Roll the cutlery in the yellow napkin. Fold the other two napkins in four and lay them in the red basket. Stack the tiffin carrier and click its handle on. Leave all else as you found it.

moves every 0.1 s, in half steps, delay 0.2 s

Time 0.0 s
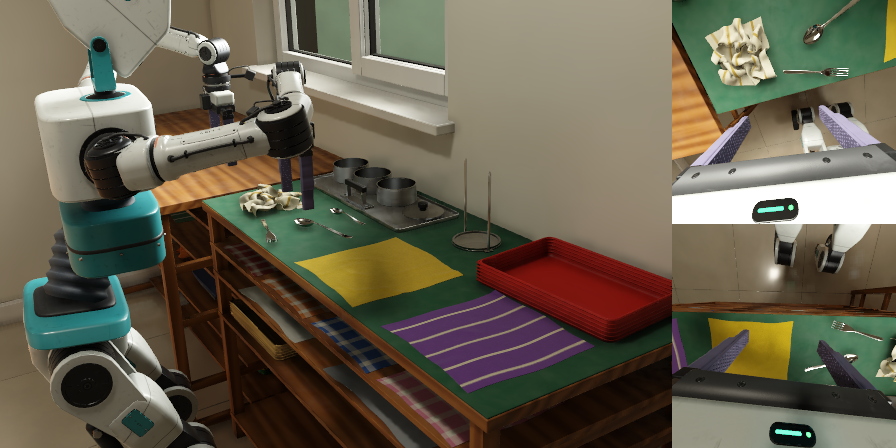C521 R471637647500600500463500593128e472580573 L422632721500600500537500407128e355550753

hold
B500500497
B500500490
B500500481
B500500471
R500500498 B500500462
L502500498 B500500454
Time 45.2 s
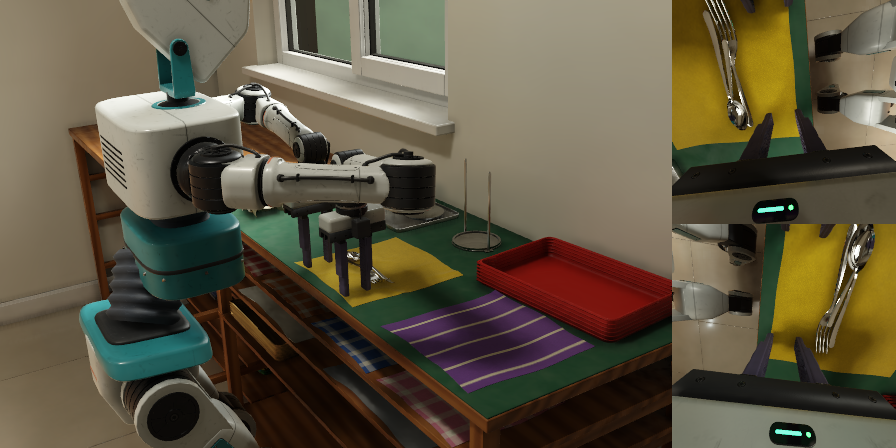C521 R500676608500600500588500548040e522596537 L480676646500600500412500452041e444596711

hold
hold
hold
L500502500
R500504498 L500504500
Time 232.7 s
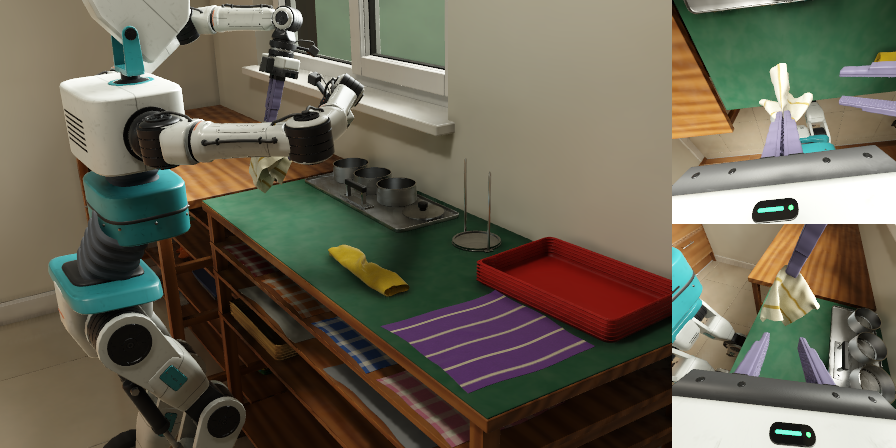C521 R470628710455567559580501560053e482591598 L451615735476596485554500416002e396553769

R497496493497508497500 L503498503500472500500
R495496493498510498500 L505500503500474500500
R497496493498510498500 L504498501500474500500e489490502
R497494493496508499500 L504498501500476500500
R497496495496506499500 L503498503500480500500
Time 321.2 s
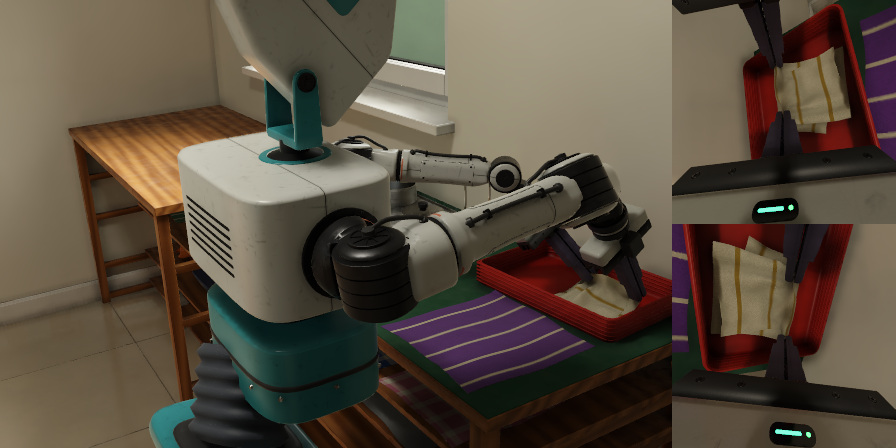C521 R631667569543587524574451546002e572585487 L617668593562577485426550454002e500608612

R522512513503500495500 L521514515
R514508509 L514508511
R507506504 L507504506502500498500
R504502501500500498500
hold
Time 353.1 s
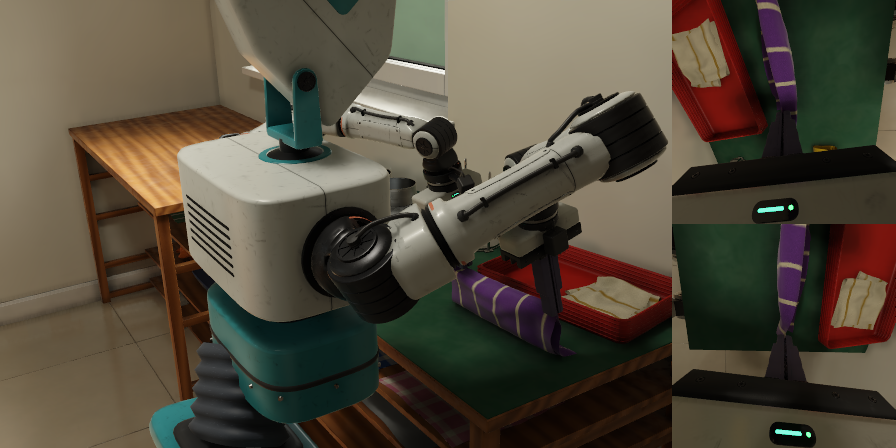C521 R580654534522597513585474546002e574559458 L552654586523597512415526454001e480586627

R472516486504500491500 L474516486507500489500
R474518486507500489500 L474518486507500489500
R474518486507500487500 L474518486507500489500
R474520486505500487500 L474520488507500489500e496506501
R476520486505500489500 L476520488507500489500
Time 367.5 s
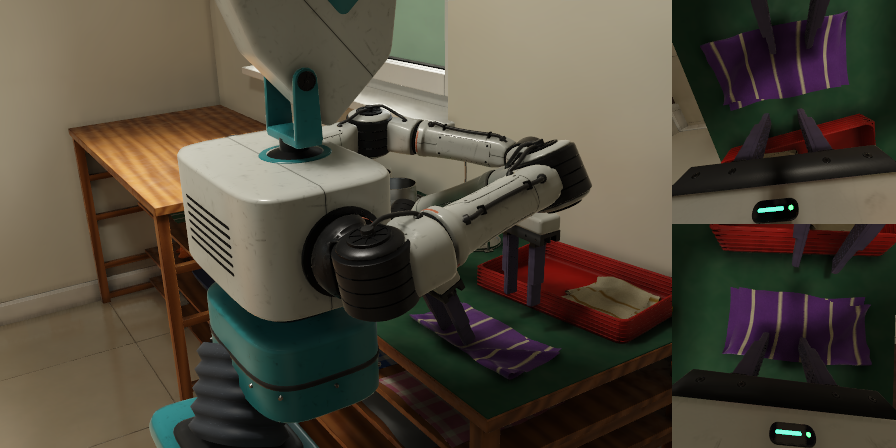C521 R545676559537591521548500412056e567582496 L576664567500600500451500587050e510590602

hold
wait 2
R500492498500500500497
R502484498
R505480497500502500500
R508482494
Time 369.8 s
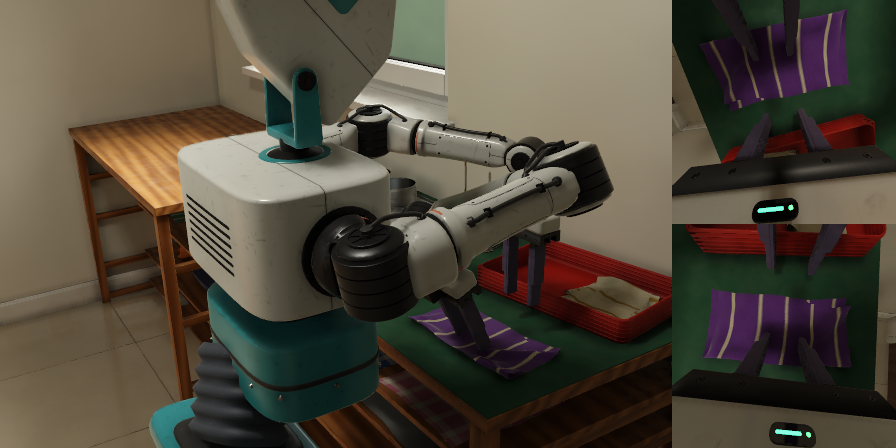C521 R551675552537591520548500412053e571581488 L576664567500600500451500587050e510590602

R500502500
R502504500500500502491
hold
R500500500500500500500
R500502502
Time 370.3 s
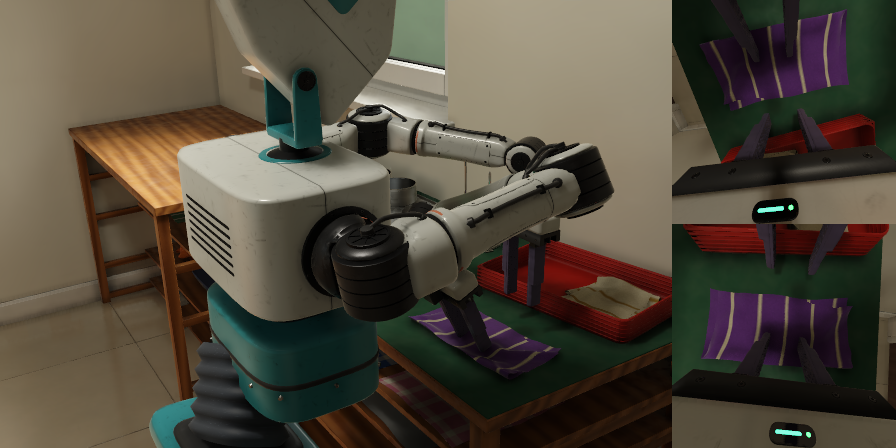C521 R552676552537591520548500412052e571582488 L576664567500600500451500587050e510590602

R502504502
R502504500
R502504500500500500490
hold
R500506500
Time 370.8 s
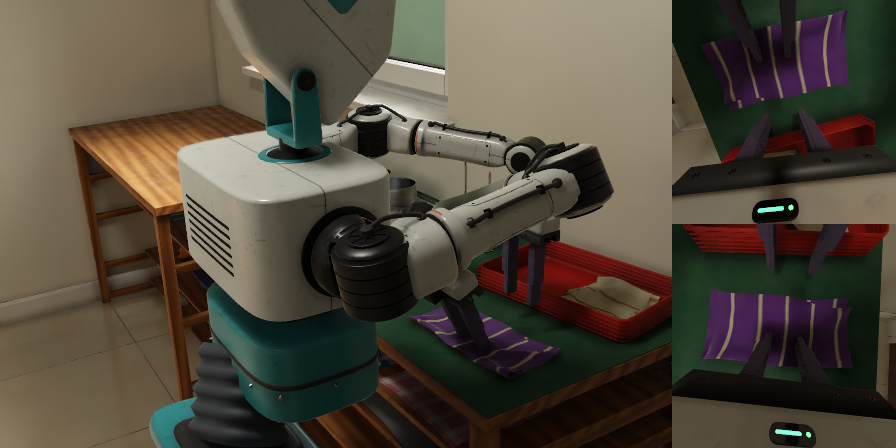C521 R552676552537591520548500412035e571582488 L576664567500600500451500587050e510590602

hold
R502506500500500500490
R502506500500500500490
hold
hold
R500506498500500500490
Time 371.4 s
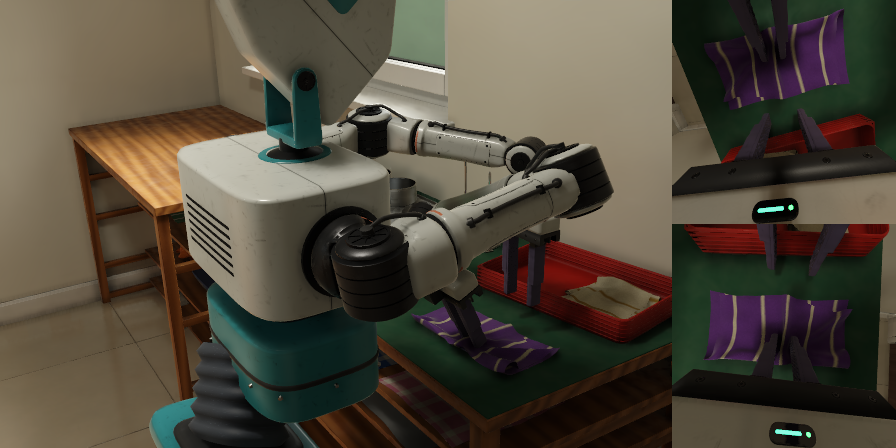C521 R552676553537591520548500412024e571582488 L576664567500600500451500587050e510590602

R500506498500500500490
R500506498498500500490
hold
R500506500500500502503
hold
R500506500500500500494
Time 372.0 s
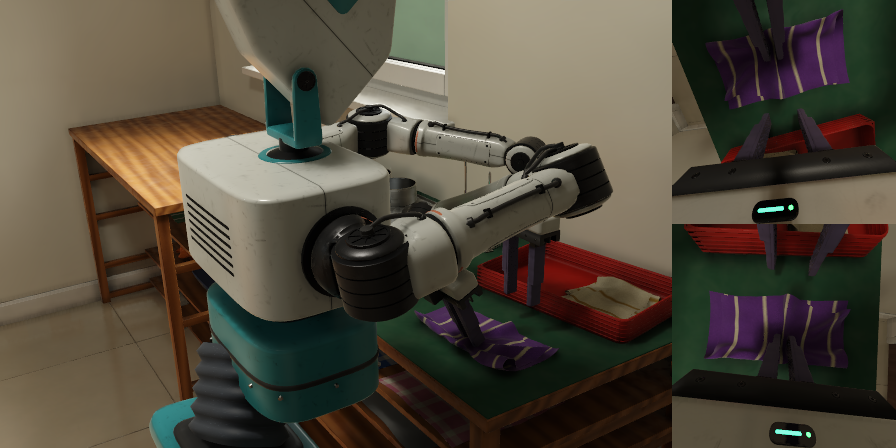C521 R552676553537591520548500412014e571582489 L576664567500600500451500587050e510590602

hold
hold
hold
hold
hold
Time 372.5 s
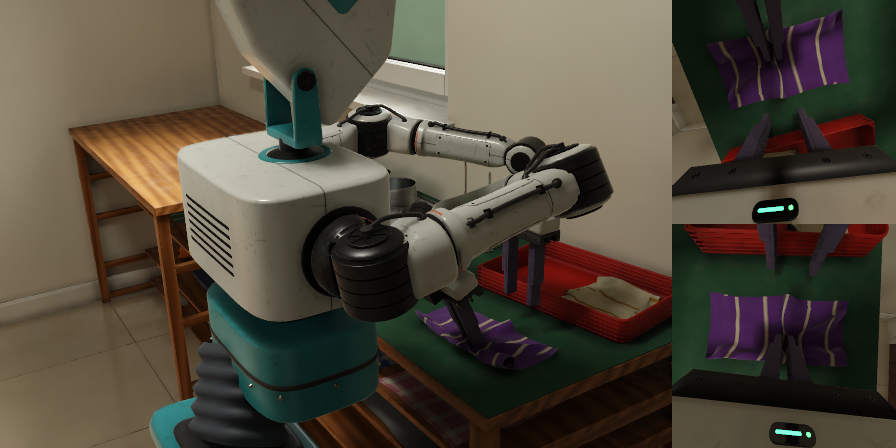C521 R552676553537591520548500412010e571582488 L576664567500600500451500587050e510590602

R500506498500500502495
R500506498500500502495
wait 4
R500508500
hold
R500506498
hold
hold
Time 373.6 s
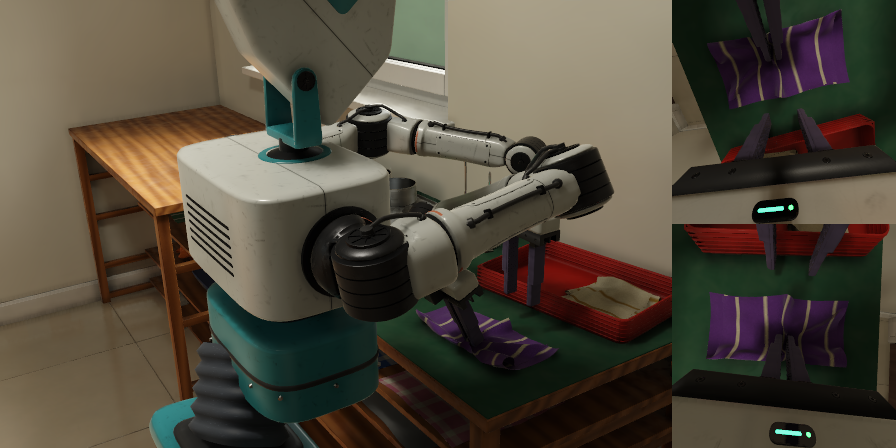C521 R552676553537591520548500412009e571582488 L576664567500600500451500587050e510590602

hold
hold
R500498500
hold
hold
R500500500
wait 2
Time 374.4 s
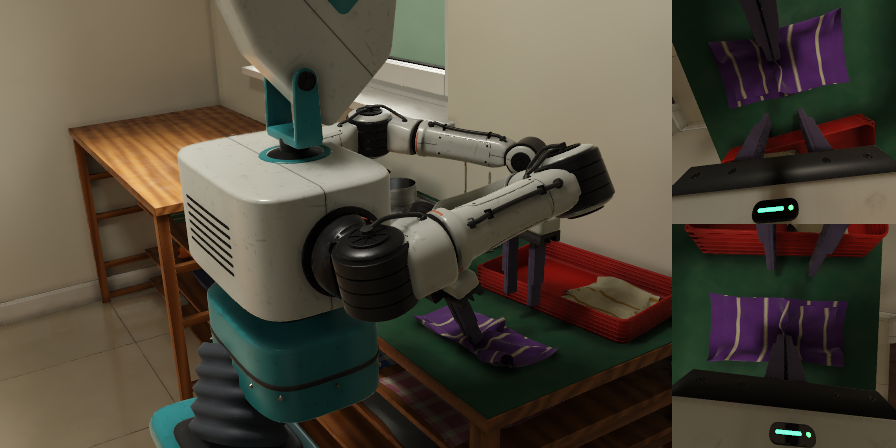C521 R552675553537591520548500412002e572582488 L576664567500600500451500587050e510590602

hold
R498500498
R497498497
R493496496
R489496493
R487496493498500498500
R489496493
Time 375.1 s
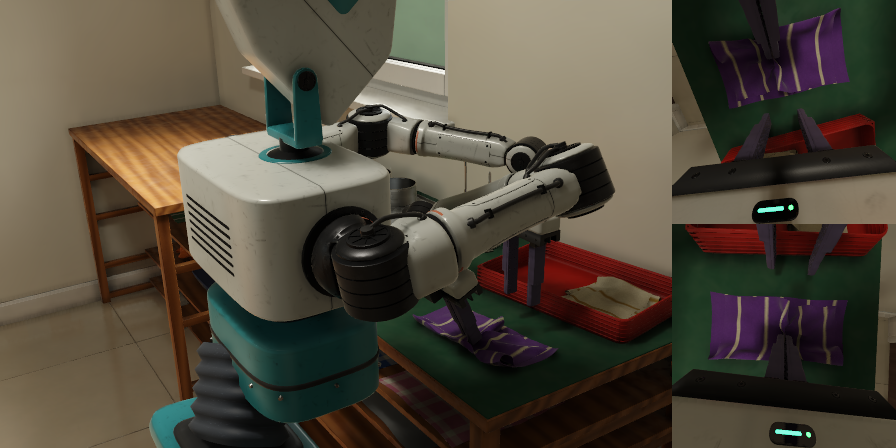C521 R551675552537591520548500412002e572581488 L576664567500600500451500587050e510590602

R489496495500500500500
R491496496
R493498496
R495498497
hold
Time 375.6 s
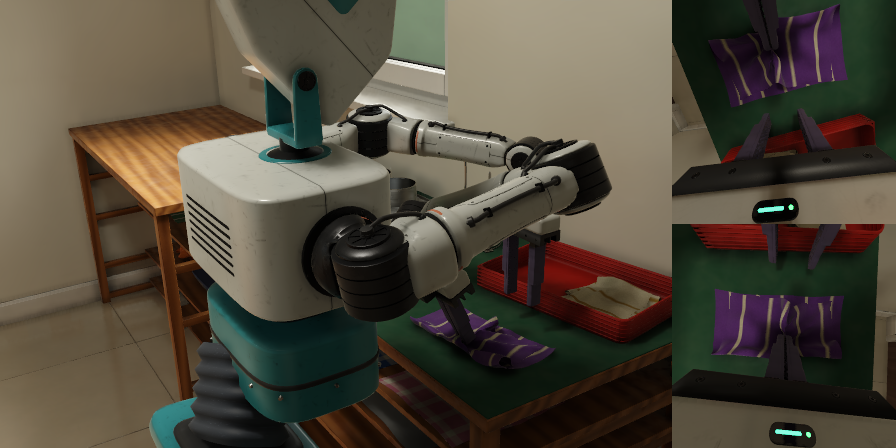C521 R548674550537591520548500412002e571581489 L576664567500600500451500587050e510590602

hold
hold
hold
L494506499
L487512495
L481520494500502500500
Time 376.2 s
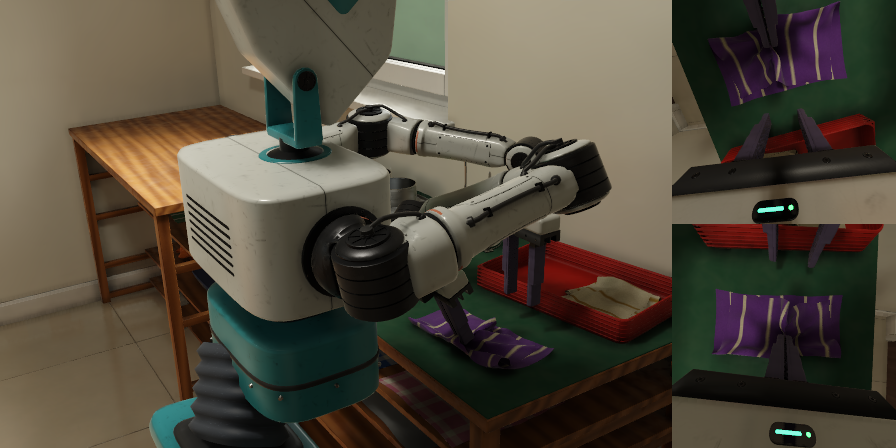C521 R547674550537591520548500412002e571581489 L576664567500600500451500587050e510590602

L477528493
L477532491
L479534493
L481532494498500500500
L485528495
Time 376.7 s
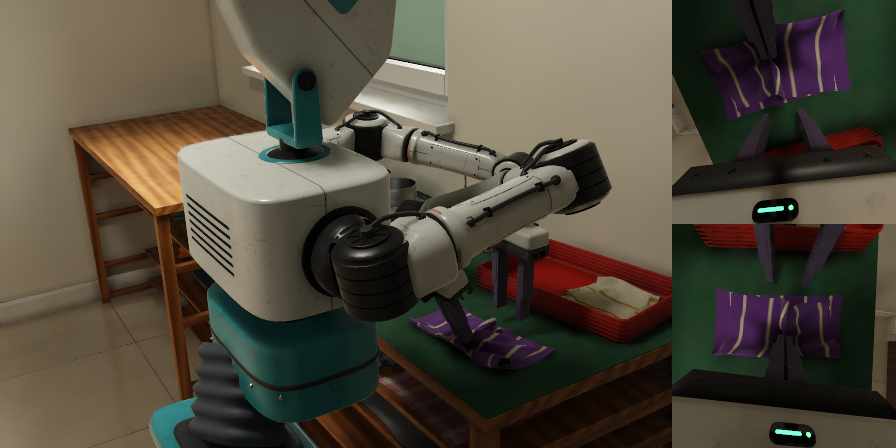C521 R547674550537591520548500412002e571581489 L570670565500600501452500588050e508593605

L492520498
L496514499
L496508499
L498502500
hold
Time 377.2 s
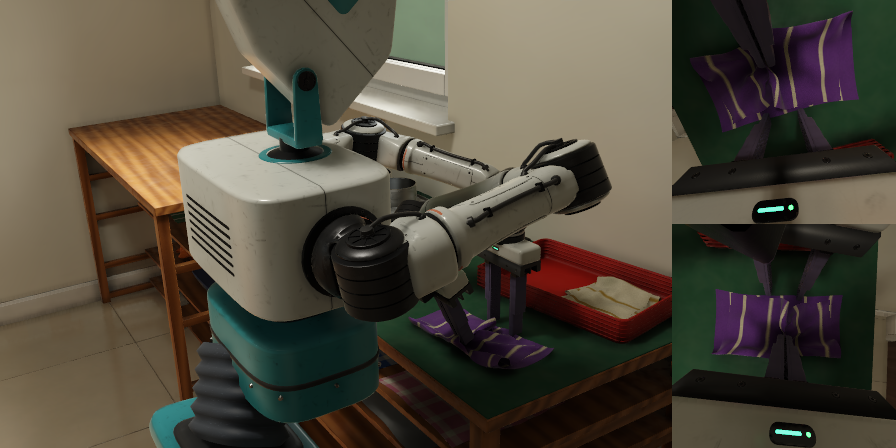C521 R547674550537591520548500412002e571581489 L567677564500600500452500588050e506597607

hold
L500500500
L500504500
L500506500
L500506500
L500506500500500500497
L500506500500500500509
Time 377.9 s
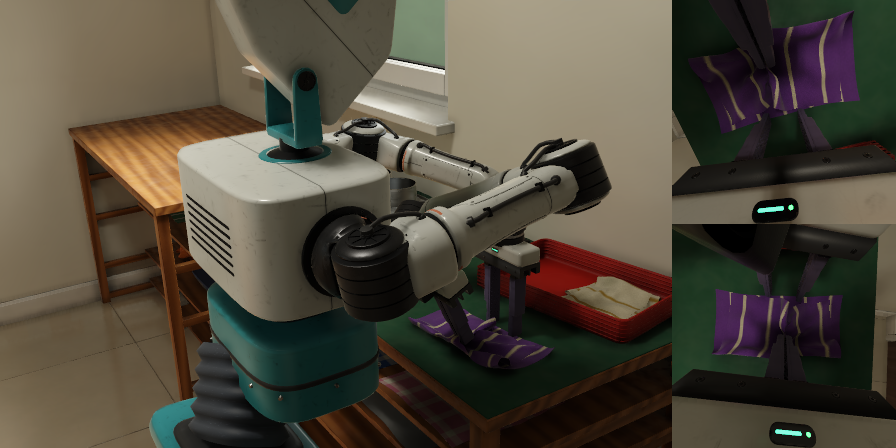C521 R547674550537591520548500412002e571581489 L567677564500600500452500588050e506597607

hold
hold
hold
hold
hold
hold
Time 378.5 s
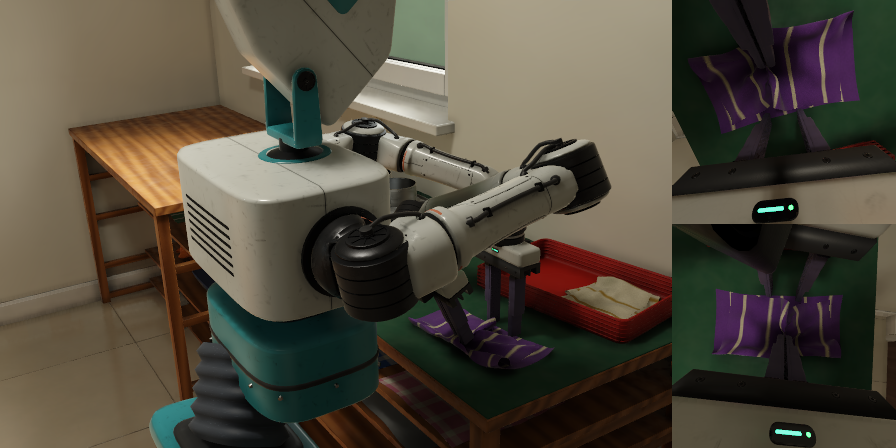C521 R547674550537591520548500412002e571581489 L567677564500600500452500588049e506597607

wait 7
R498500500500498500500
R497500497500496500500
R495500497500496500500
R495500497500496500500
R495500497500496500500
R495500495500496500500
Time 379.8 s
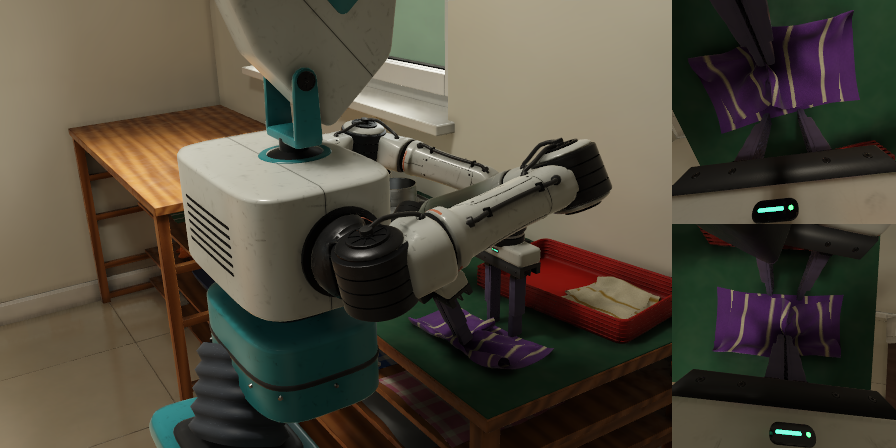C521 R546673549537591521550500413002e571580489 L567677564500600500452500588049e506597607

R495500497500496500500
R497502497500496500500
R497502497
R497500497500498500500
hold
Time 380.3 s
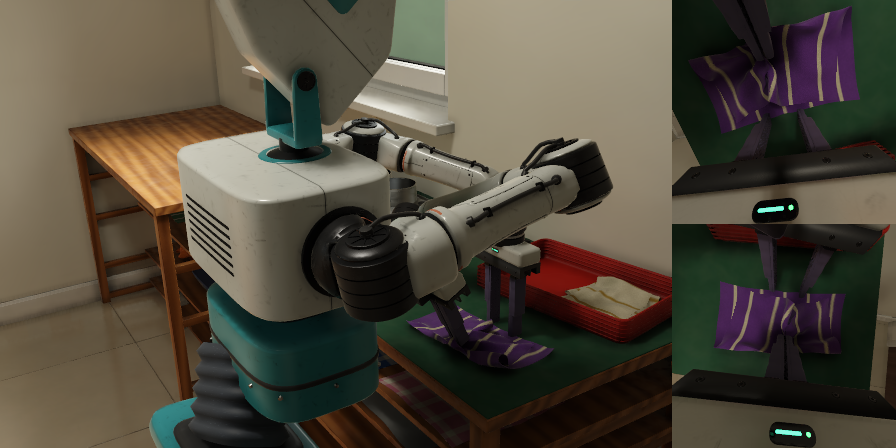C521 R545674549536590522553500415002e571580488 L567677564500600500452500588049e506597607

hold
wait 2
L500494500500498500500
L500488500
L500488500500496500500
L496494499500494500500
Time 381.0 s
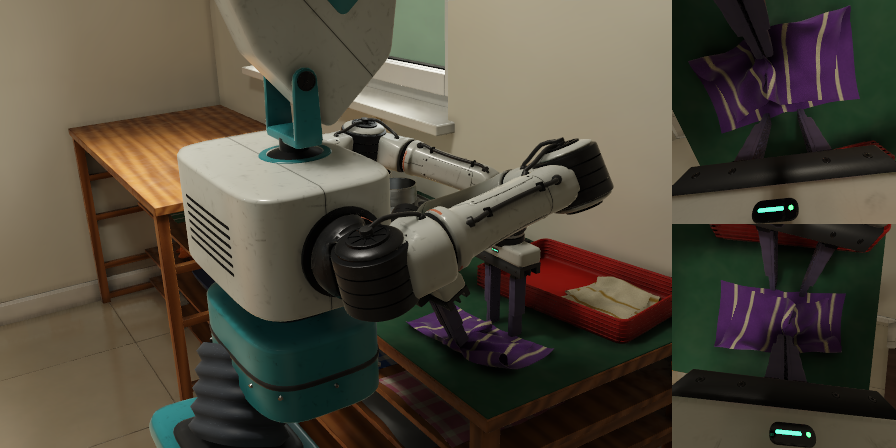C521 R544674548536590523554500416002e571580488 L567677564500600500452500588049e506597607

R500500500 L494498499500494500500
L494500499500494500500
L494504499500492500500
L496508499500494500500
L498506500500496500500
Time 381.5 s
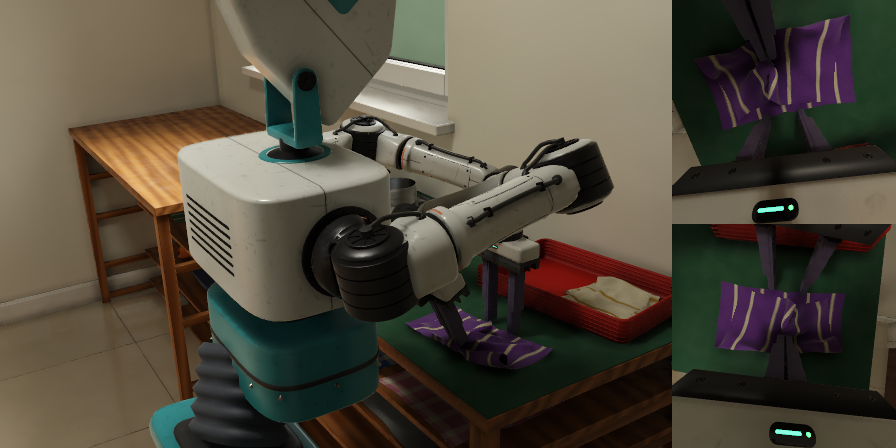C521 R544673548536590523554500416002e571580488 L566675564500600500447500585049e506596607

L500502500
hold
hold
L500502500
L500506500
L500510500
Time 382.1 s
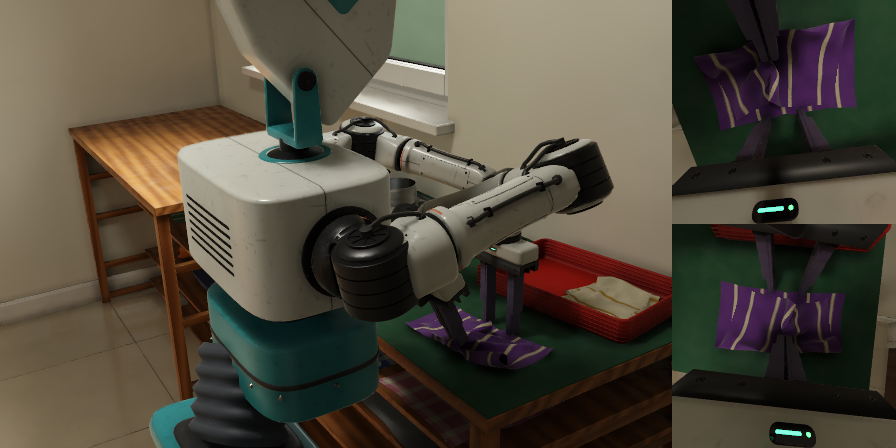C521 R544674548536590523554500416002e571580488 L566676564500600500445500583049e506597608

L500510500
L500510500
hold
L500510500500500500490
L500510500500500500490
L500508500500500500490
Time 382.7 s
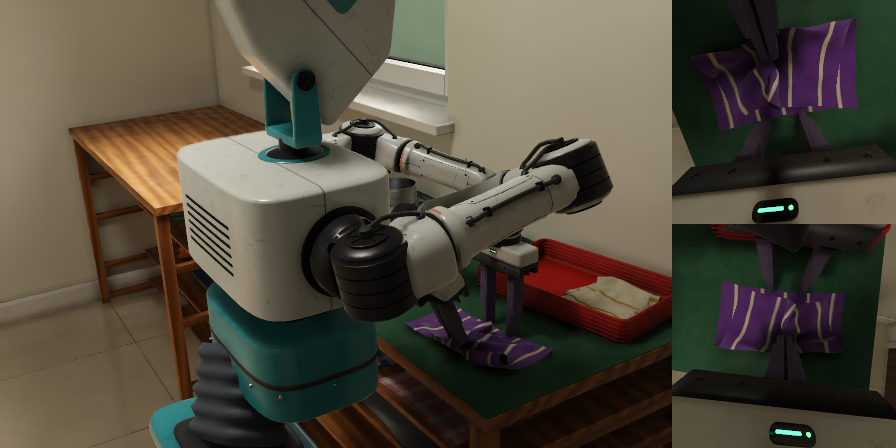C521 R544673548536590523554500416002e571580488 L566677564500600500445500583049e506598608

hold
L500508500500500500490
R500500500 L500508500500500500490
L500508500500500500490
hold
hold
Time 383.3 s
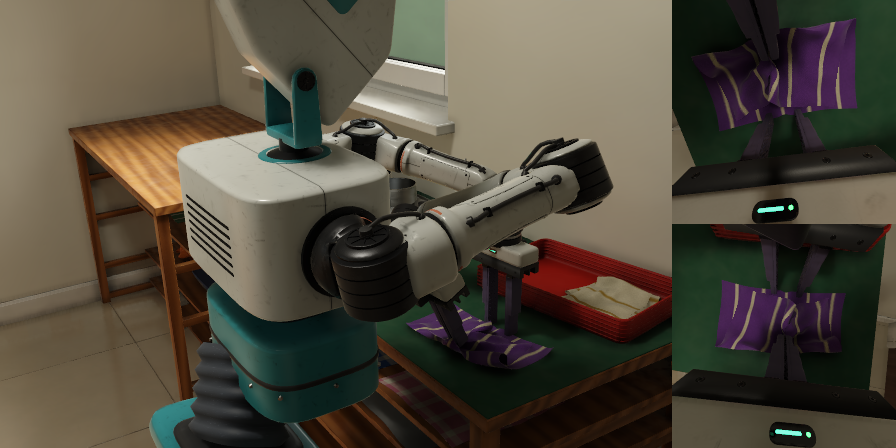C521 R544674548536590523554500416002e571580488 L566677564500600500445500583032e506598608

L500500500
hold
L502502500500500500503
hold
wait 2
L500502500500500500496
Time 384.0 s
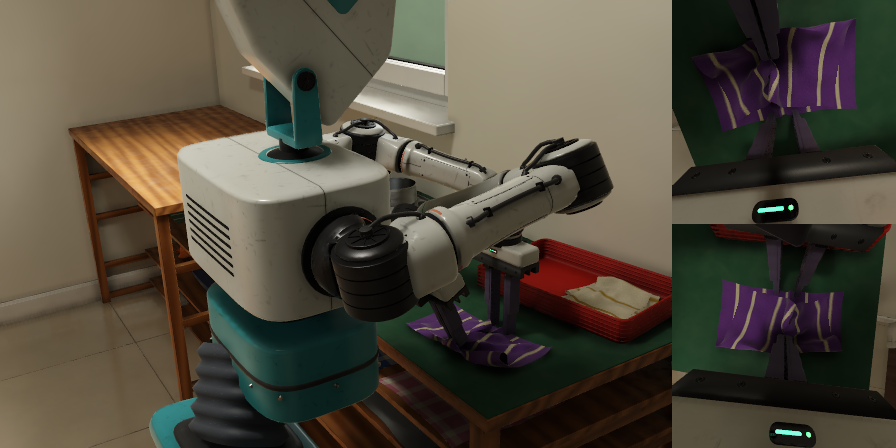C521 R544673548536590523554500416002e571580488 L566677564500600500445500583030e506598607

L500504500
L500506500
hold
hold
L500508500
hold
L500508502500500500493
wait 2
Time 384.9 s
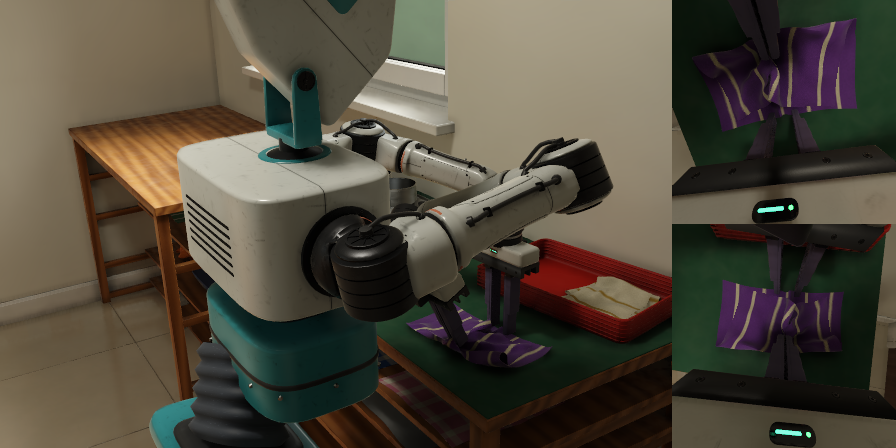C521 R544673548536590523554500416002e571580488 L566677564500600500445500583030e506598607

L500508500500500500490
hold
hold
L500508500500500500495
hold
L500508500500500500497
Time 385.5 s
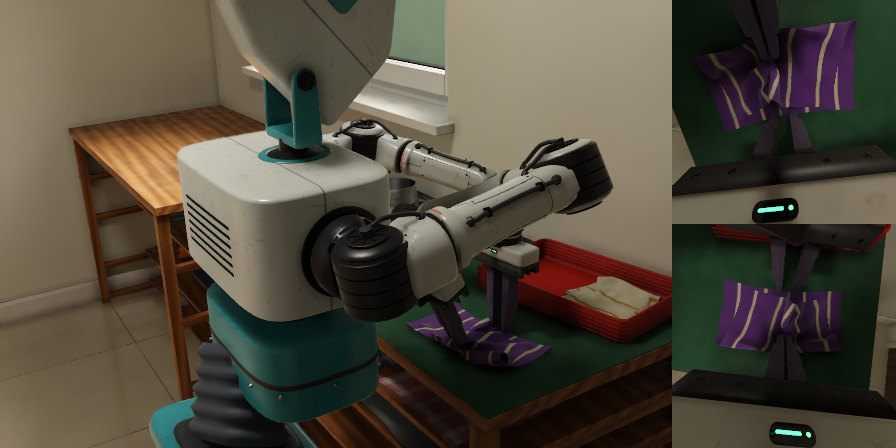C521 R544674548536590523554500416002e571580488 L566677564500600500445500583020e506598607

hold
L500508500500500500495
hold
L498510502500500500497
L498508502
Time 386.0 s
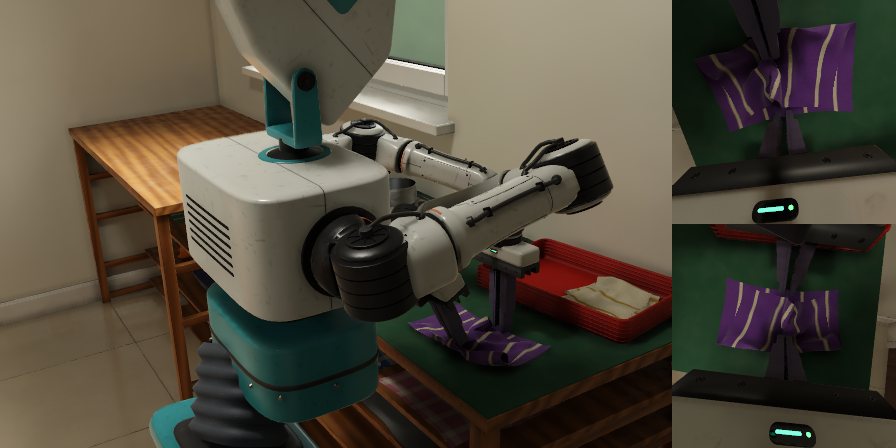C521 R544673548536590523554500416002e571580488 L566677564500600500445500583009e506598607

L500500500500500500506
hold
hold
hold
hold
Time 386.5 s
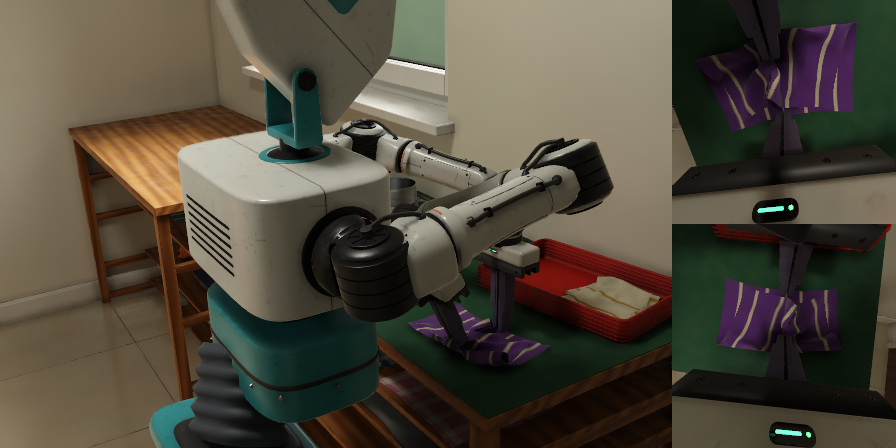C521 R544674548536590523554500416002e571580488 L566677564500600499445500583002e506598607

L500502500500500500495
hold
hold
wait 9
R500496500 L502492500
R500492500 L502482500
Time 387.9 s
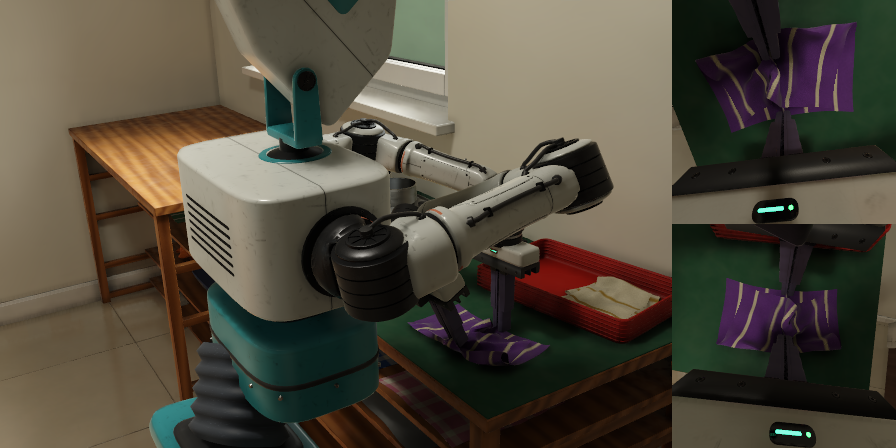C521 R544674548536590523554500416002e571580488 L566677564500600499445500583002e506598607

R500486500 L502470498
R500480500 L502462498
R500474500 L502458500
R500468500 L502454500
R500462502 L502454500
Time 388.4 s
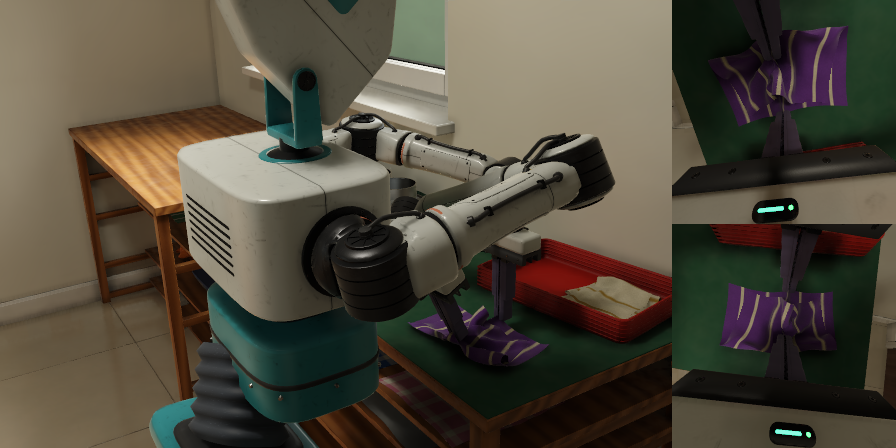C521 R544670548536590523554500416002e571578487 L567670563500600499445501583002e506595608

R500458500 L502454500
R500454500 L502454500
R502450500 L502454502e501470496
R502450500e495468487 L502454500
R502452500 L502456500
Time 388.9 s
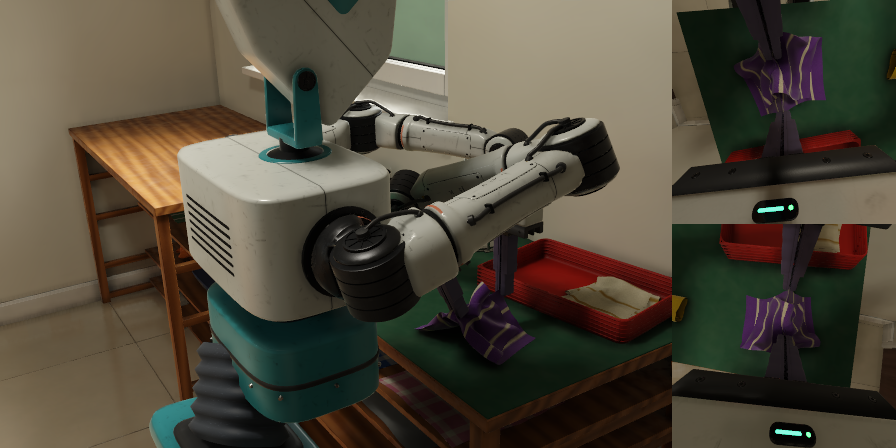C521 R544658548536590523554500416002e571572484 L567657564500600499445501583002e506589608

R503454503500496500500 L503456503500496500500
R505456503500490500500 L503456505500490500500
R507456504500488500500 L502456509500488500500
R510458502500488500500 L503458513500488500500
R512462503500490500500 L503464515500490502500
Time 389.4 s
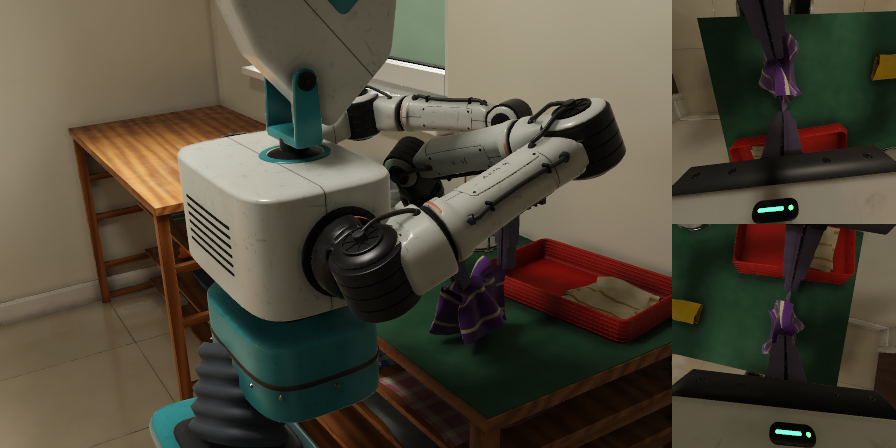C521 R545645549535590525558500418002e571565479 L568645564500600499441501581002e505582607

R509468504500492500500 L503468513500490500500
R507478504500494500500 L502476509500492500500
R506486501500496500500 L501486506
R504492501 L502494502502498500500
hold
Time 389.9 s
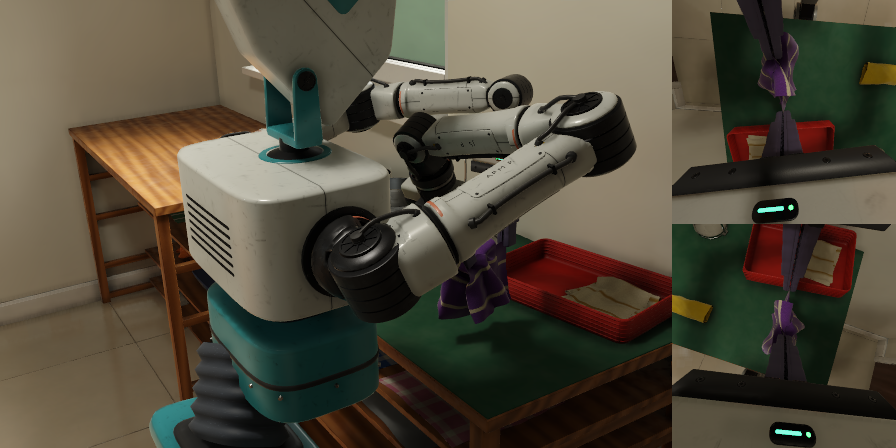C521 R548636550533590527564500423002e572562473 L568636568500600499434501575002e504578607

hold
hold
hold
hold
hold
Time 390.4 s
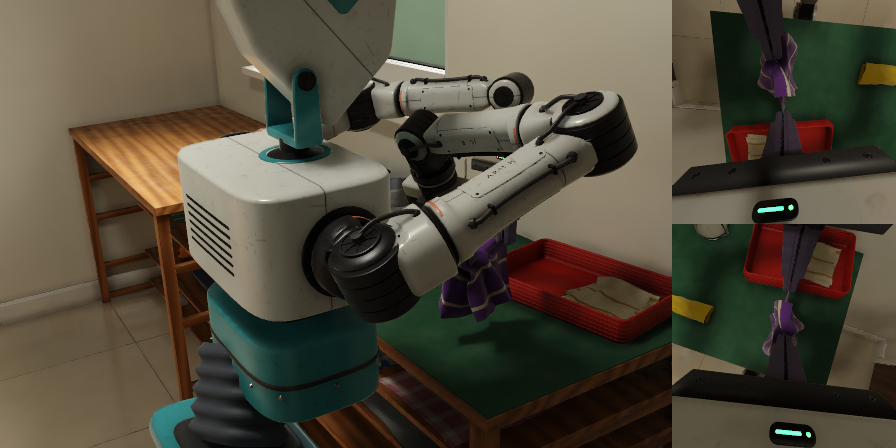C521 R548636550533590528564500424002e572562473 L568636568500600500433500575002e505578606

hold
R500500500500498500500
hold
hold
hold
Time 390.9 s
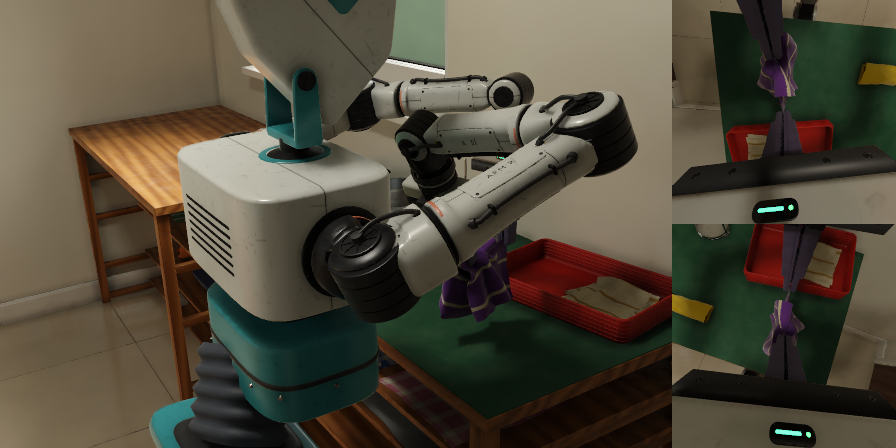C521 R548636550533590528565500424002e572562473 L568636568500600500434500575002e505578606

hold
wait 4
R502500500500496500500 L497498503500496500500
R505498503500490498500 L496496507500490498500
R511494507500482498500 L497492514498482498500
R515492507500478498500 L496490516500478498500
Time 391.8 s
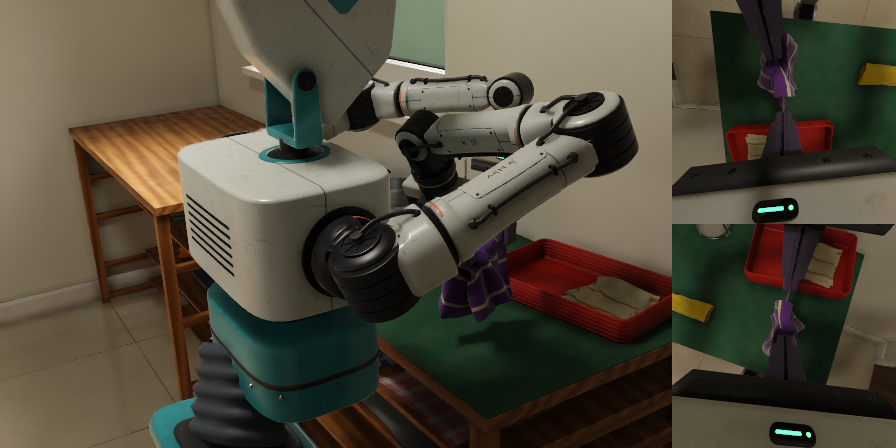C521 R548636550532590528566500425002e572562472 L568635568500600500433500574002e504578607

R516492510501476496500 L494490517501476496500e485488513
R516492512501474496500 L494490519501474496500e482488514
R518492512501474496500 L495490521500474498500e485492511
R520494513500474498500 L498492520500474498500
R520494513500474498500 L498492520501474496500
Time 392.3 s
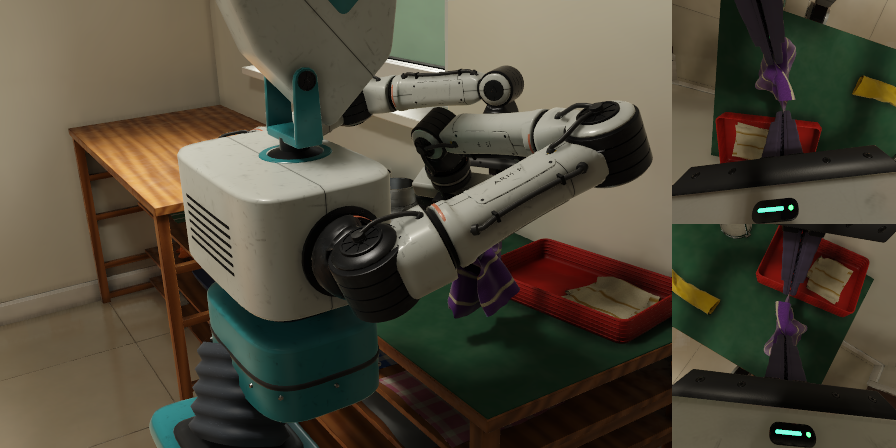C521 R552634552528589535580498440002e574564466 L567633572503600500419502558002e501576610

R520492513503474497500 L498492520501474496500
R522494513503474497500e508510475 L498494520500474498500
R522496513501474496500e506508481 L500494520502474498500
R521496515501474496500e505510487 L499496522503474497500
R521494515501474496500 L499496522501474496500
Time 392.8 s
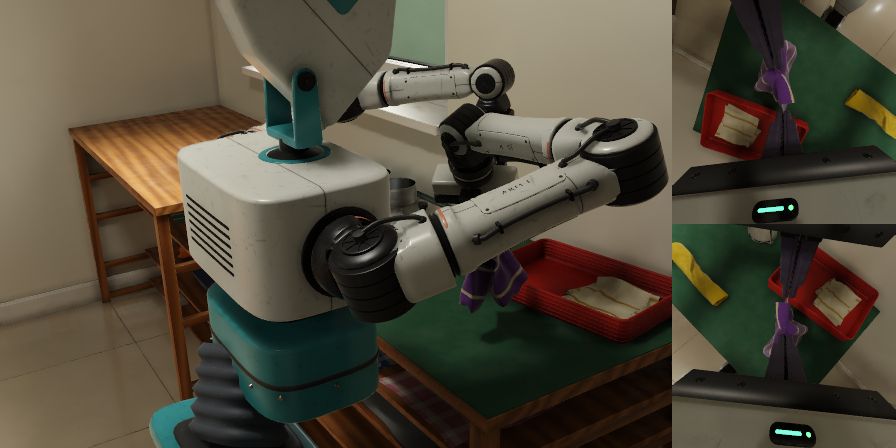C521 R558632556521588542592496462002e577568460 L566631578506600502407505536002e497575613

R523496515501474496500 L499496522501474496500
R523496517501474494500 L499498522501474494500
R525496518502474492500 L499498522502474492500
R524496520500474492500 L501498523500476492500
R524498522500474492500 L503498523500476492500
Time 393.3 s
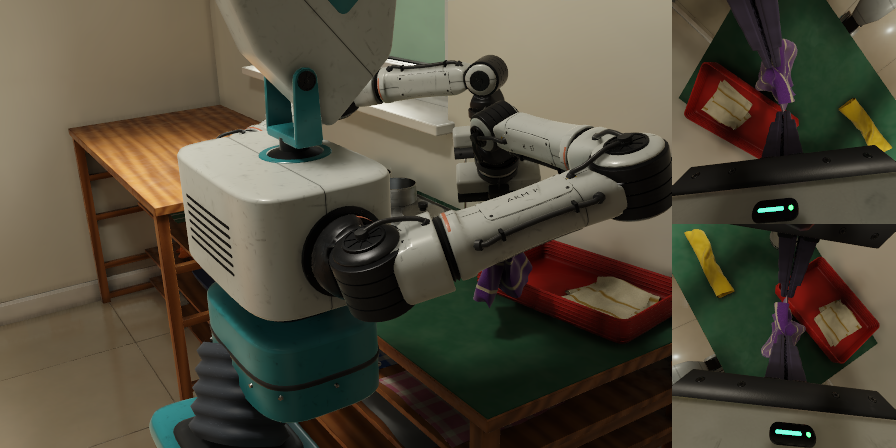C521 R564631560513587547599492486002e578571457 L566630584509599505401508512002e494574615

R523498526502476490500 L503500521500474492500
R522498528502476490500 L503498523502474492500e484492509
R524496530502474492500 L505498524502476492500
R526496532502474492500 L507498524500476492500
R526500532500476490500 L506500526500474492500
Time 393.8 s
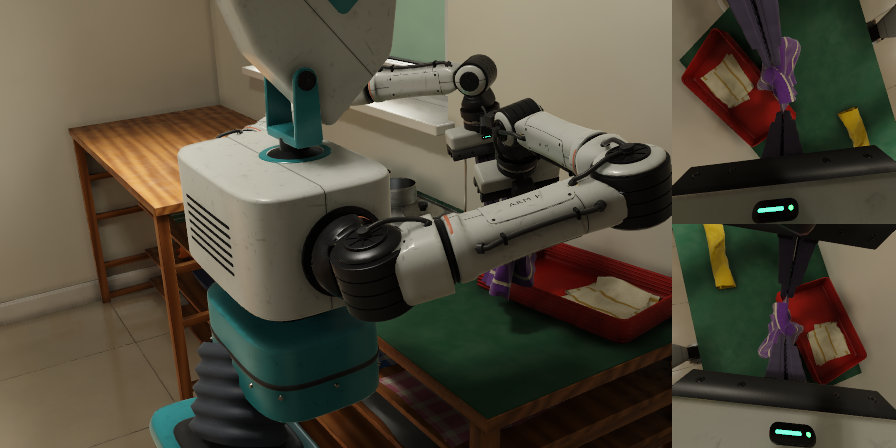C521 R571630566509586550598484511002e579575459 L566629591515598509402516488002e490573618

R527498533500476490500 L506500528502474490500
R529498535502474492500 L508498526502476490500
R531500536502474490500 L512498527500476490500
R533500536502476490500 L514500530500476492500
R538498541503482488500 L521500535503480488500
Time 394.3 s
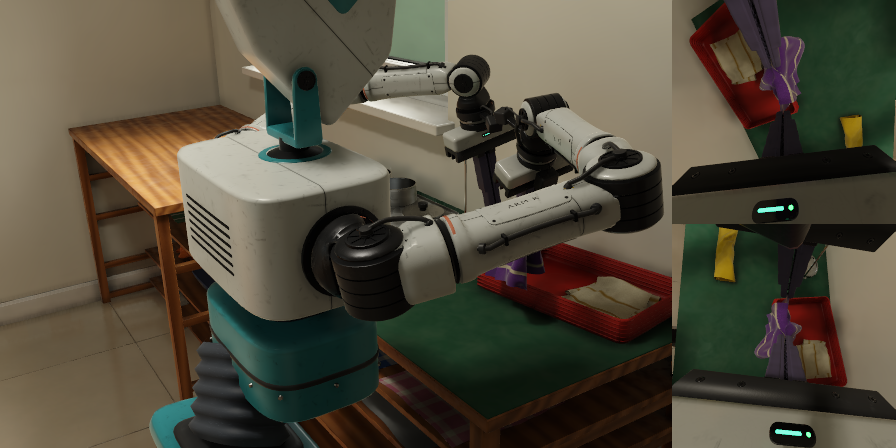C521 R578629576502585552591477534002e579579466 L568629598521597514410525465002e487573620

R545498547505488485500 L528500539505486485500
R550500550508490483500 L539502544507488485500e498498500
R554502553508490483500 L547504547507490485500
R554504551508492483500 L551504546508492483500
R555504549508494483500 L551510546508492483500
